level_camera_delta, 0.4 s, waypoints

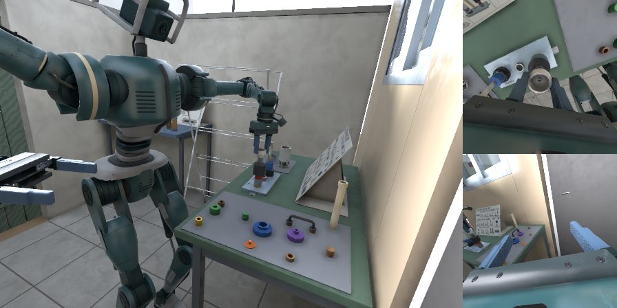R -270 194 379, 100 4 0, 0 0 -100, 110. L 143 284 930, -1 100 -1, -89 -1 -47, 41. Base. Camera 458, 2 31 95, 100 -7 0

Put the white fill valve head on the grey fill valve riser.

R500500501 L501507500499499500490 B500500500
